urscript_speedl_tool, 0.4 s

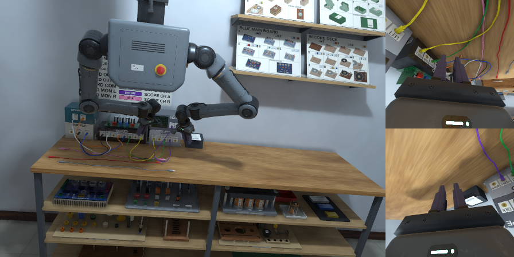R 39 607 1563, 24 91 35, -83 0 55, 20. L -254 616 1636, -36 91 22, -52 0 -85, 20. Base. Camera 1549, 4 32 95, 99 -11 0

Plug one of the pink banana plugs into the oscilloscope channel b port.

speedl(in_tool([0.084, 0.048, -0.021, 0.17, 0.00, 0.38]), a=5) # right
rq_move(201) # right
speedl(in_tool([-0.062, 0.134, 0.078, -0.29, 0.00, -0.60]), a=5) # left
rq_move(201) # left
set_base([0.000, 0.000, 0.000])
